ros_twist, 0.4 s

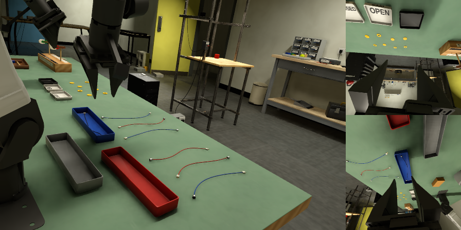R 272 -202 114, 9 36 -93, -99 10 -5, 39. L 317 297 154, 62 -2 -78, 14 99 9, 75. Camera 19 -683 270, 66 67 -33, 74 -66 14

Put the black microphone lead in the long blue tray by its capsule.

right_twist: {linear: {x: -0.050, y: -0.019, z: 0.039}, angular: {x: -0.04, y: 0.11, z: 0.00}}
right_gripper: {position: 0.075}
left_twist: {linear: {x: 0.000, y: 0.000, z: 0.000}, angular: {x: 0.00, y: 0.00, z: 0.00}}
left_gripper: {position: 0.075}
